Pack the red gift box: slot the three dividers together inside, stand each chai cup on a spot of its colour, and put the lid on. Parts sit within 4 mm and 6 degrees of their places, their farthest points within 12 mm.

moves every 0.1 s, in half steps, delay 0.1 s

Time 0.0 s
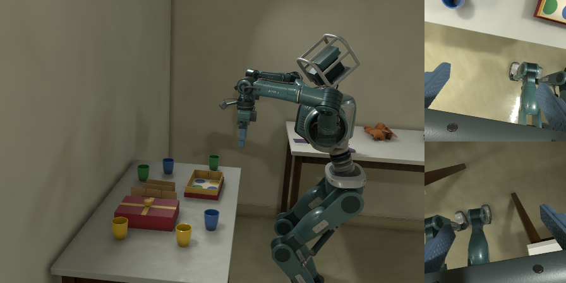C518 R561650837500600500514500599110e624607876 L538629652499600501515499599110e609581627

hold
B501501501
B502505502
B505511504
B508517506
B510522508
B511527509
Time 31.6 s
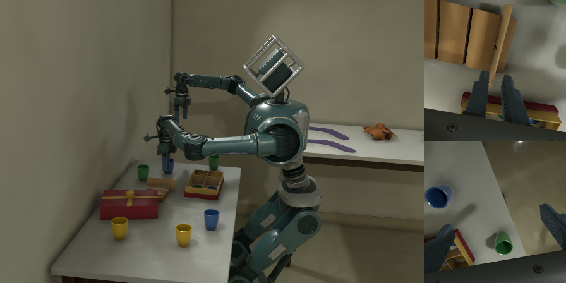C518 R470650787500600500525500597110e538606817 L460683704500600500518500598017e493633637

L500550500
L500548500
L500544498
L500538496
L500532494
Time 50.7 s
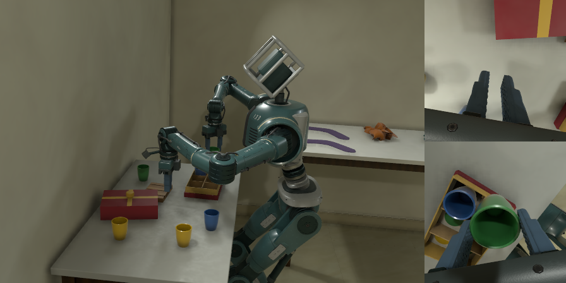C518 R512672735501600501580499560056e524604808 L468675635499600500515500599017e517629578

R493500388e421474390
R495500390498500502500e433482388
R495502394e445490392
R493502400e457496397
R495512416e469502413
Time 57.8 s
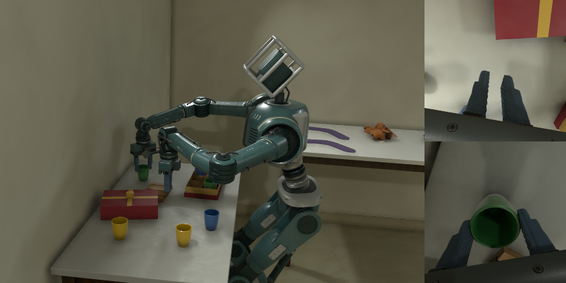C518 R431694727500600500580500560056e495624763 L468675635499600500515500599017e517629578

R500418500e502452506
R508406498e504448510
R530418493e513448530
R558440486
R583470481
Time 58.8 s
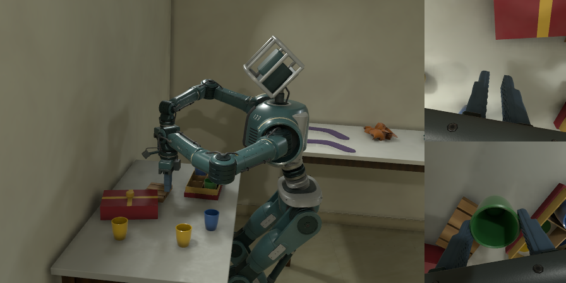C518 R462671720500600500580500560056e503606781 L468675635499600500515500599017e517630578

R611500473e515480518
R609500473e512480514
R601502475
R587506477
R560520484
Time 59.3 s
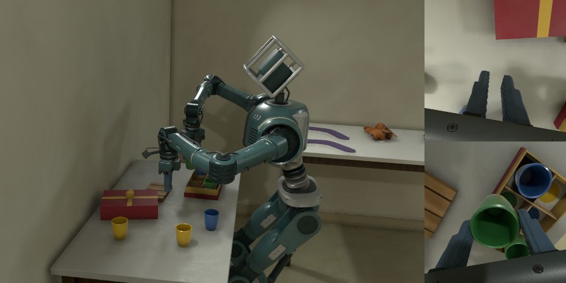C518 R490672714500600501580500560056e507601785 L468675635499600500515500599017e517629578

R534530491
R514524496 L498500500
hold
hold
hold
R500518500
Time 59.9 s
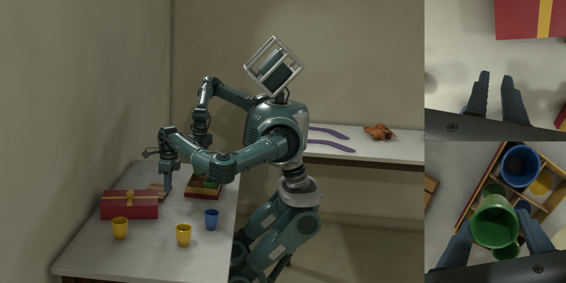C518 R496676712500600500580499560056e506603784 L468675635499600500515500599017e517629578

R500536500
R500550500
R498552500
R500552500e490522488
R500546500500500502500e492516490
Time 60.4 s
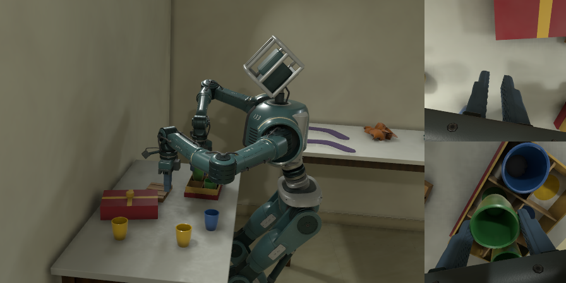C518 R496686712501600501580499560056e504608783 L468675635499600500515500599017e517629578

R500534500
R500522500
hold
R500502500
hold
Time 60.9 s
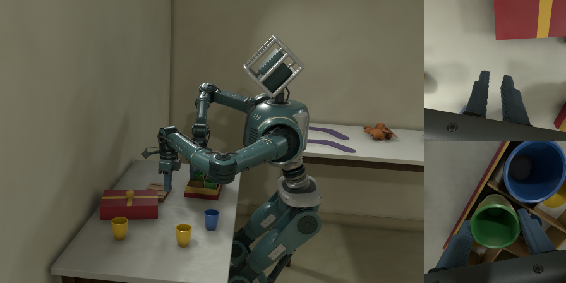C518 R496693712500600501580500560056e502611782 L468675635499600500515500599017e517629578

hold
R500502500500500500515
hold
hold
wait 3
R498478502 L488502486500508500540
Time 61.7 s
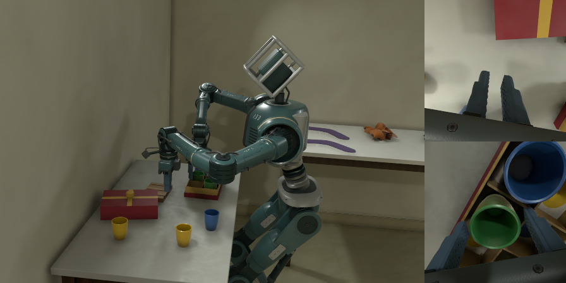C518 R496694712500600501580500560071e502611782 L468675635499600500515500599017e517629578

R496456510 L473506473500516500540
R489450530 L457510457500524500540
R482458555 L444512446500532500540
R472470579 L438514440498536500500
R469480593 L438514440498536500500
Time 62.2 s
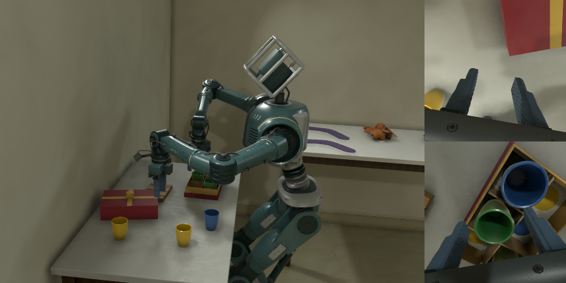C518 R494685718500600501580500560071e507607789 L460676627500600500531500595049e517630578

R467486599e558502570 L438512440500536500500
R465488601e560502564 L438512438500536502500
R465488601e558506556 L438512438498536502500
R465488601e556512550 L438512438498536502500
R465488601e551508540 L438510440500536502500
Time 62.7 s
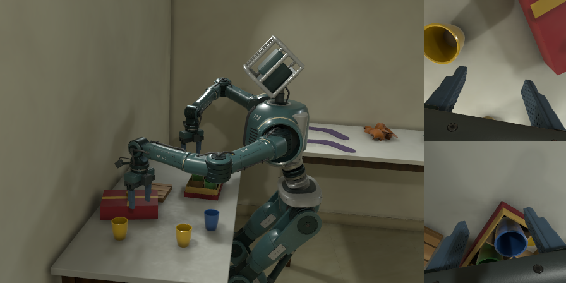C518 R485680744500600500580500560071e522608807 L443680611500600500560500580071e513630582

R467488601 L440510442500536502500
R467486601 L453508455498528502500
R465486601 L467506469498520502500
R465486599500500498500 L484502484498510500500
R467488593
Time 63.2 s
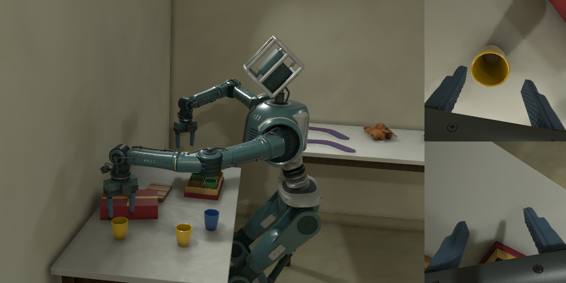C518 R475677770499600500580500560071e535611816 L430682598499600501579500561071e506629592

R474492575
R484494553 L500500500
R491496526
hold
hold
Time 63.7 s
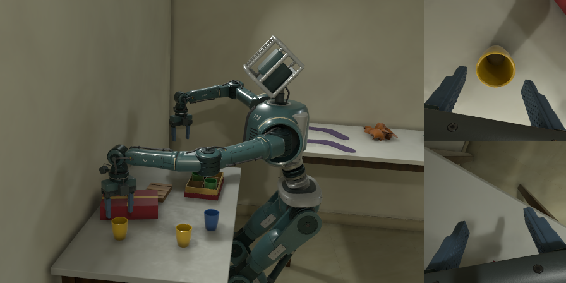C518 R469674787500600500580500560071e538612818 L429682598499600500580500560071e505629593

hold
hold
L500514502
L500530502
L500540502
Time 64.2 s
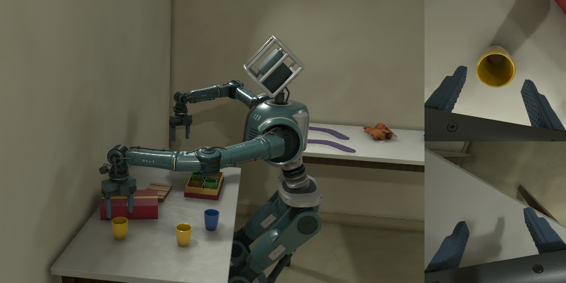C518 R469674787500600500580500560071e538612818 L429683598499600500580501560071e505630593

L500538500
L502534500
L502528500
L500516500
hold
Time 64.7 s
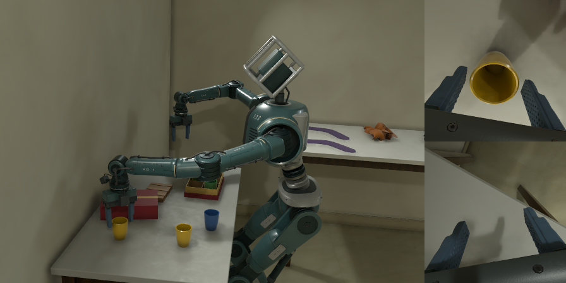C518 R469674787500600500580500560071e538612818 L430692598499600500580500560071e505634593

hold
L500500500500500500480
hold
hold
hold
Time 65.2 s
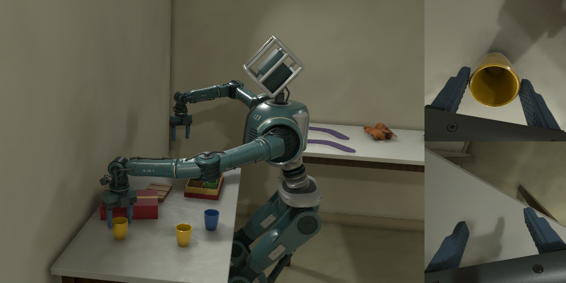C518 R469674787500600500580500560071e538612818 L430693598499600500580500560058e505634594

hold
hold
L500500500500500500494
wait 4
L500474500
L500446500
L500418502e504456490
L504408508
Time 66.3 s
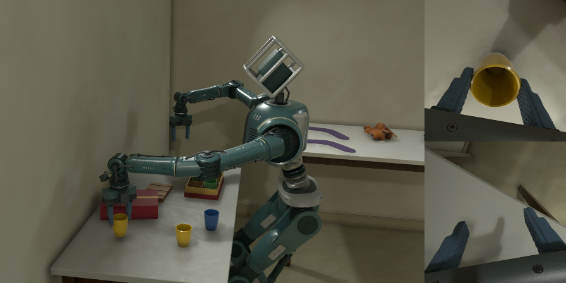C518 R469674787500600500580500560071e538612818 L430688598499600500580500560056e505632593

L517420529
L534444555
L546472577
L555490588502500500500
L561500596
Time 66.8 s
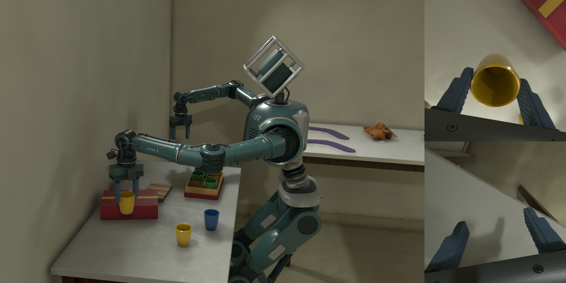C518 R469674787500600500580500560071e538612818 L435671606499600499580501560056e508625587

L563500596
L563500598e502502498
L561500600
L561500600
L561500598
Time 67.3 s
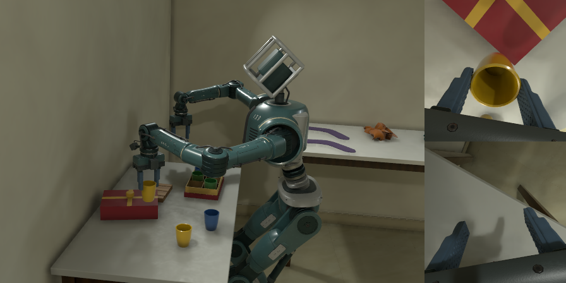C518 R469674787500600500580500560071e538612818 L452671633499600500580501560056e510627585

L563500598
L563500598
L561500598e473502541
L561500596e471500547
L561498596e470500555
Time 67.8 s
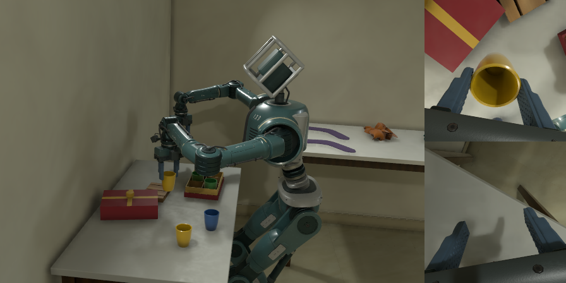C518 R469674787500600500580500560071e538612818 L467671656499600499580501560056e504628593

L561500596e470498559
L561500598
L561500596
L557500586
L548504575
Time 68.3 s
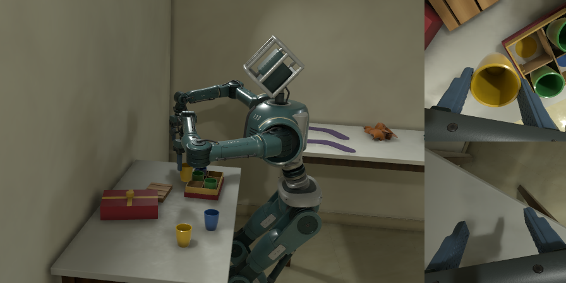C518 R469674787500600500580500560071e538612818 L485671684499600499580501560056e496628611

L532518551
L519528529
L508522512
L502508502
hold
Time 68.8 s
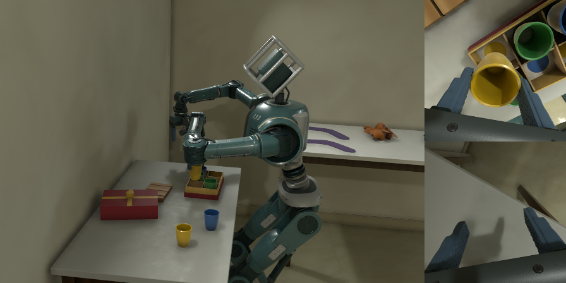C518 R469674787500600500580500560071e538612818 L493675696499600500580501560056e494631622

hold
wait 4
L498498500
hold
hold
hold
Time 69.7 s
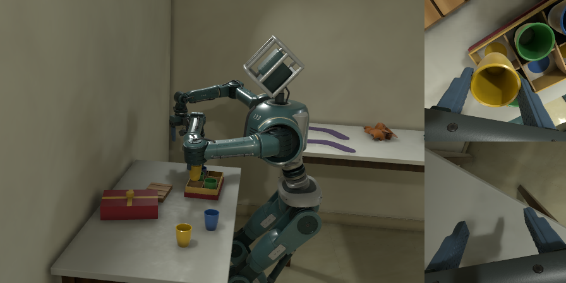C518 R469674787500600500580500560071e538612818 L492675696499600500580501560056e494631621

L502516500
L502536500
L502550498500500498500
L500554498
L502552500
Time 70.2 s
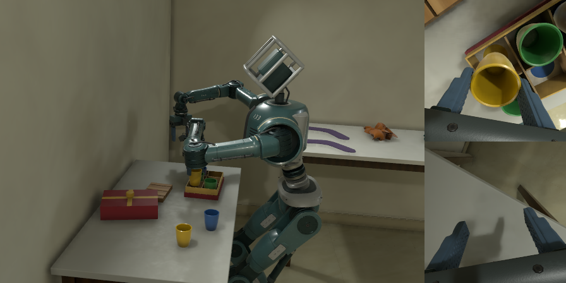C518 R469674787500600500580500560071e538612818 L492683696500600500580500560056e495634621

L502546500
L500534500
L500520500
L500508500
hold
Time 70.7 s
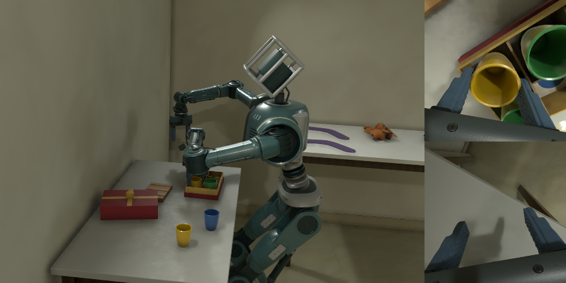C518 R469674787500600500580500560071e538612818 L492692696500600500580500560056e496640621

hold
L500502500500500500515
hold
hold
hold
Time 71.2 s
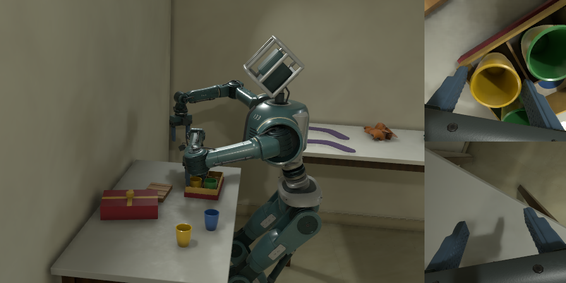C518 R469674787500600500580500560071e538612818 L492693696500600500580501560071e496640621

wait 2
L500478498
L502458492e496472492
L507452470
L514462446
L520478423
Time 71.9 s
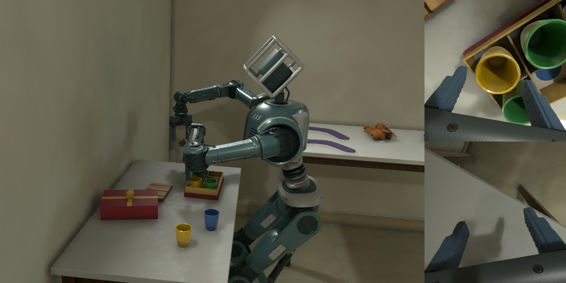C518 R469674787500600500580500560071e538612818 L493686693499600500580501560071e495636618

L521492409
L523498401
L525498399
L527498399
L527498399
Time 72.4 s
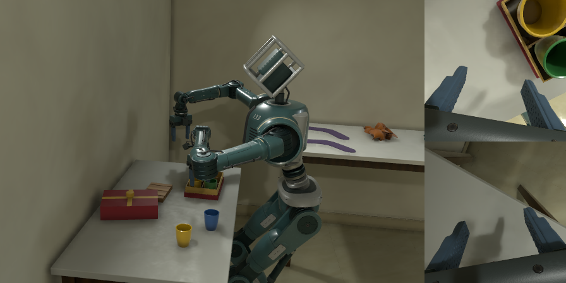C518 R469674787500600500580500560071e538612818 L499683670499600500580501560071e504635595

L525498399
L525498399
L525498399
L525498399500500500500
L523498401
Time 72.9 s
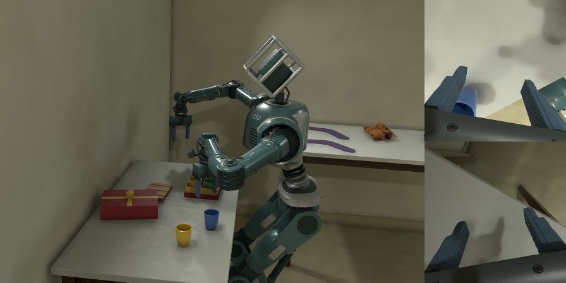C518 R469674787500600500580500560071e538612818 L505682643499600500580501560071e527632571

L521498405
L518500425
L512500448
L507500474
hold
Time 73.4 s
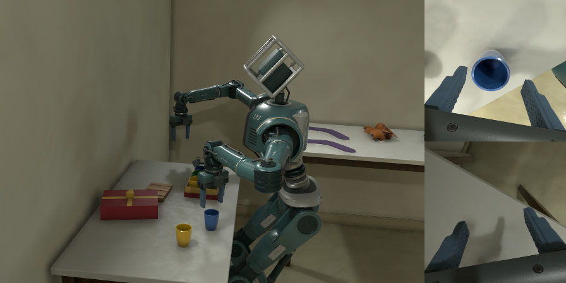C518 R469674787500600500580500560071e538612818 L510682622499600500580501560071e553627559

L500500500
hold
L500502498
L500516498
L500530498
L500538500
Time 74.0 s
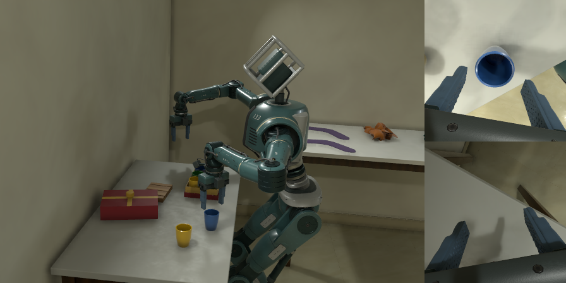C518 R469674787500600500580500560071e538612818 L511683620499600500580501560071e554626558

L500540500
L500538500
L500530500
L500516500
L500506500
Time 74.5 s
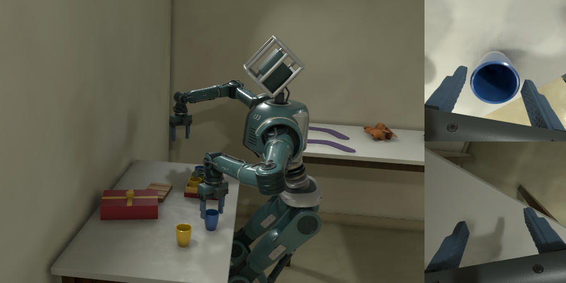C518 R469674787500600500580500560071e538612818 L511692620499600500580501560071e553629559

hold
L500500500500500500480
hold
hold
hold
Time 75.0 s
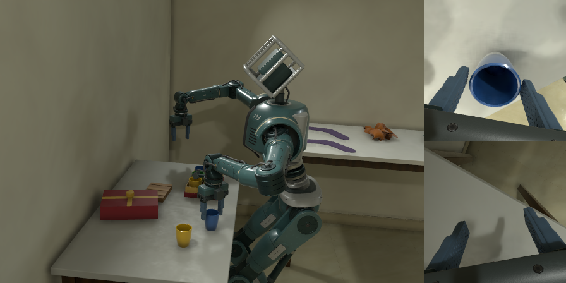C518 R469674787500600500580500560071e538612818 L511694620499600500580501560062e553629559

hold
hold
L500500500500500500492
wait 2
L500474500
L498446500
L498420502
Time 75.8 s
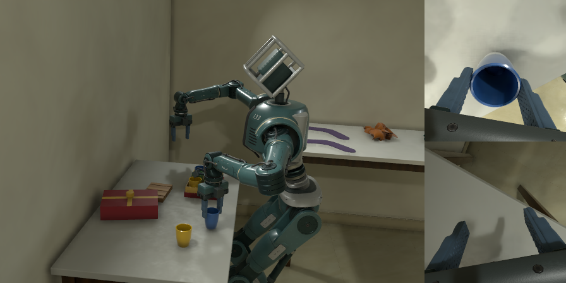C518 R469674787500600500580500560071e538612818 L511690620499600500580501560057e554628559

L498408508
Re500502500 L499418530e464484507
Re502494500 L500440558
L501468584
L501490602
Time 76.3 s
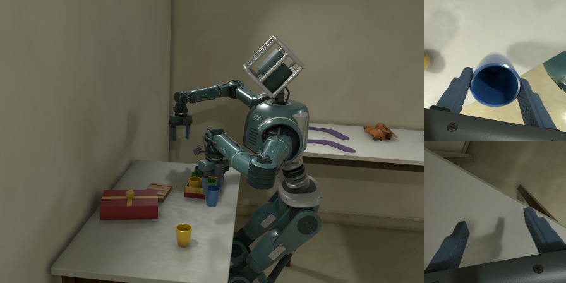C518 R469674787500600500580500560071e538612818 L511671628499600499580501560057e546625560

L501500610
L501500612
L502500614e387500598
L504500614e399496607
L504500614e413498611
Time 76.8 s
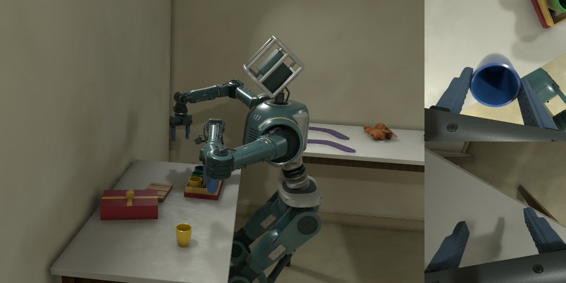C518 R469674787500600500580500560071e538611818 L511671657499600499580501560057e514626580

L502500614e427498614
L501502612
L502500614
L502500614
L499500612
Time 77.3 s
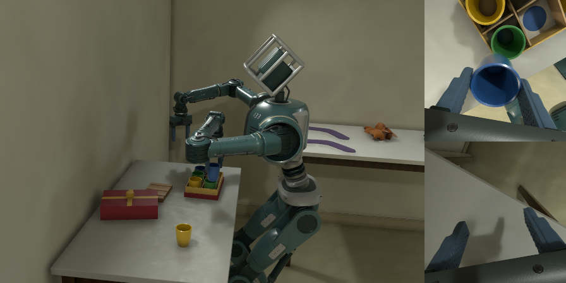C518 R469674787500600500580500560071e538610818 L512671687499600499580501560057e496626612

L501502602
L501504586
L500518558
L499528532
L500522512
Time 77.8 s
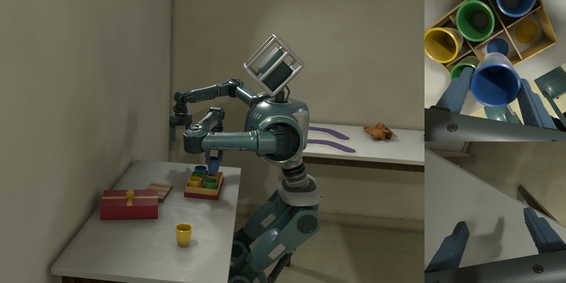C518 R469674787500600500580500560071e538610818 L512674709499600499580501560057e493626636

L500508504
hold
hold
L500516498
L500536498
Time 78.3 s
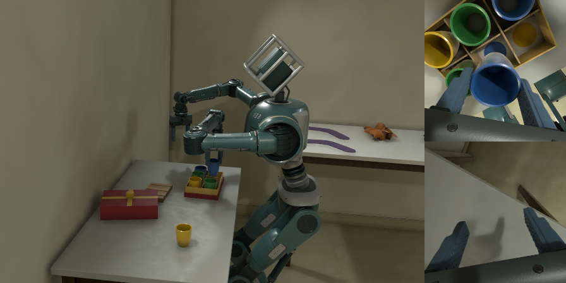C518 R469674787500600500580500560071e538610818 L512676710499600500580501560057e493628638

L500550498
L500552500
L500552500
L500546500
L500534500
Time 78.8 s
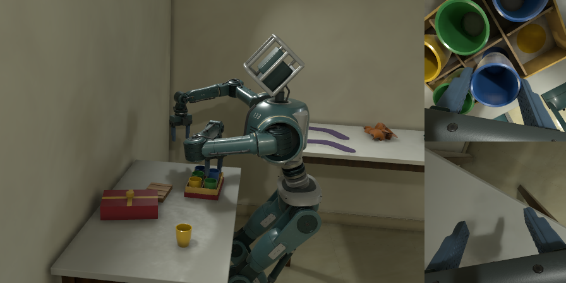C518 R469674787500600500580500560071e538610818 L512689710500600500580500560057e494634637

L500522500
hold
hold
hold
L500502500500502500514
hold
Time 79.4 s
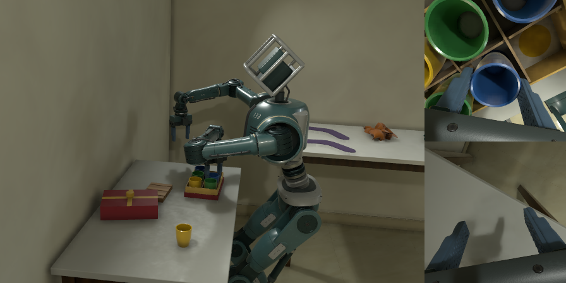C518 R469674787500600500580500560071e538610818 L512693710499600500580500560057e494637637

hold
hold
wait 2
L498476496
L496452488
L491450464
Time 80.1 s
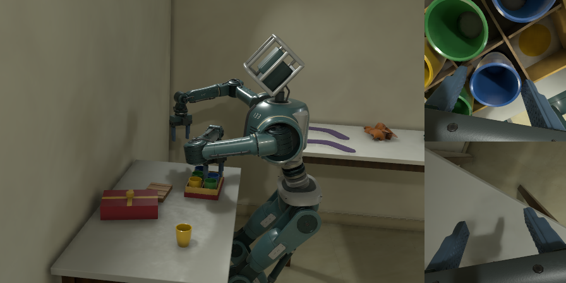C518 R469674787500600500580500560071e538610818 L512691710500600500581500559071e494636637

L488466436
L481482411
L479494395
L477498389
L477498389e538488381
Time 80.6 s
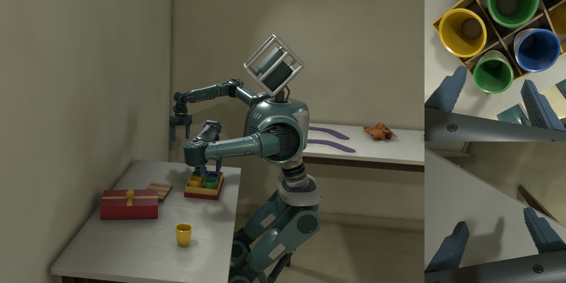C518 R469674787500600500580500560071e538610818 L508683692499600500581500559071e495632617

L477498389e548484382
L477500389
L477500389
L477498389
L477500389
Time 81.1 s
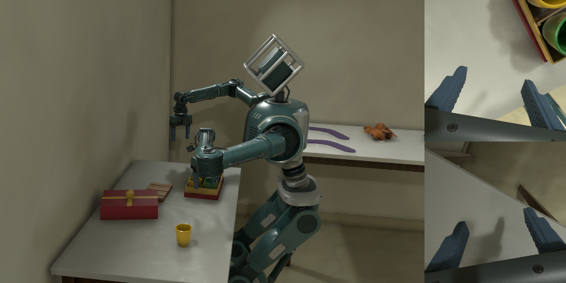C518 R469674787500600500580500560071e538610818 L502683662499600501581500559071e509629587

L477500389
L475500389
L475498389
L477498389
L477500389
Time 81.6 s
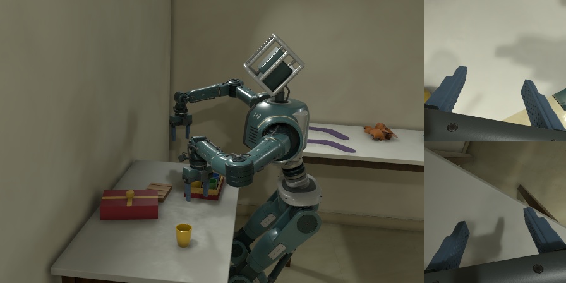C518 R469674787500600500580500560071e538610818 L495683633499600500581500559071e532627567

L477500389
L477500389
L477498389
L477500393
L481500413
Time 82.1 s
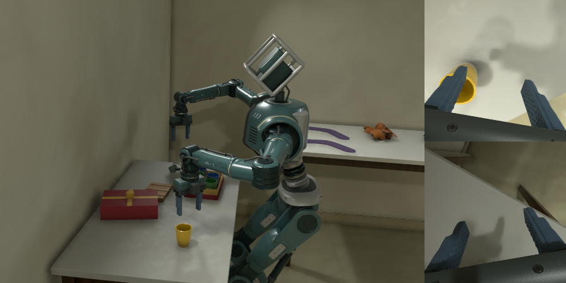C518 R469674787500600500580500560071e538610818 L489682604500600501581500559071e551624559

L488500438
L493498468
hold
hold
hold
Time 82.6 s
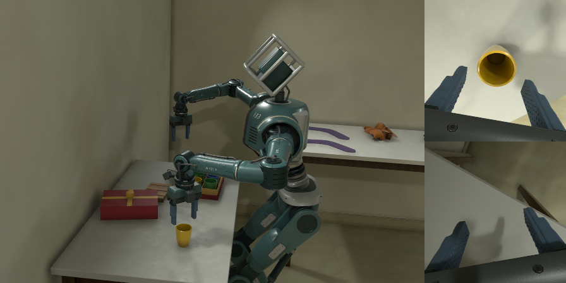C518 R469674787500600500580500560071e538610818 L486682589500600501581500559071e555624558

hold
hold
L500502502
hold
hold
hold
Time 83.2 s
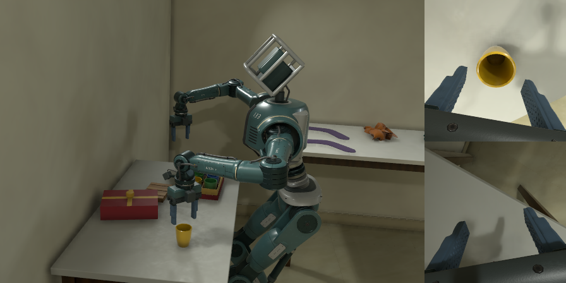C518 R469674787500600500580500560071e538610818 L486682590499600500581500559071e555624558

Re502510500 L500514502e500510502
L500530502500498500500e498512500
L502538502e498512502
L502536500
L502534500
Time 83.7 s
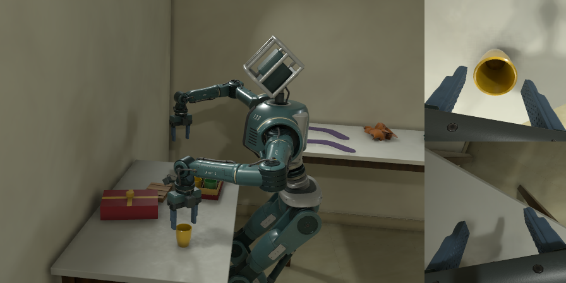C518 R469674787500600500580500560071e538612818 L486688590500600500580500560071e555626558

L500528500
L500518500
hold
hold
L500500500500500500480
hold
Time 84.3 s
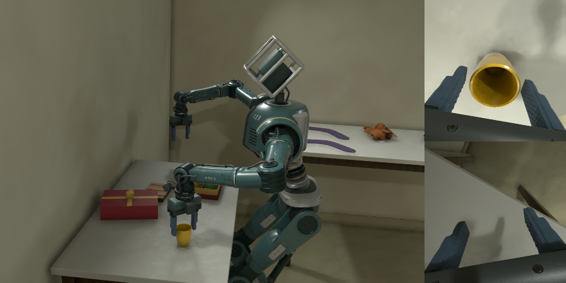C518 R469674787500600500580500560071e538612818 L486693590499600500580500560071e554627558

hold
hold
hold
hold
L500500500500500500494
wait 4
L500474500
L500446500
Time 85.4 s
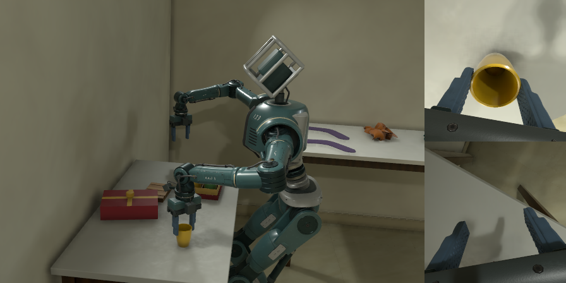C518 R469674787500600500580500560071e538612818 L486693590499600500580500560055e554627558

L498418502
L500408510
L505420534
L512442562
L517470588
